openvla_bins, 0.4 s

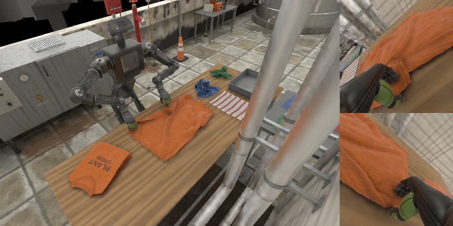R -293 105 1489, 3 74 68, 63 51 -58, 40, tips 15 19 124, 21 74 125, 4 75 125, -13 75 122, -27 77 109. L -52 -80 1668, 3 73 68, -63 -52 58, 40, tips 15 -20 124, 21 -74 125, 4 -75 125, -12 -75 121, -28 -77 109. Base. Camera 1113, -4 -73 -68

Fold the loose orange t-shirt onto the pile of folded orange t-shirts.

128 130 130 128 127 128 106 128 128 128 128 128 128 128 128 128 128 128 128 128 128 128 129 130 130 128 128 128 106 128 128 128 128 128 128 128 128 128 128 128 128 128 128 128 128 128 128
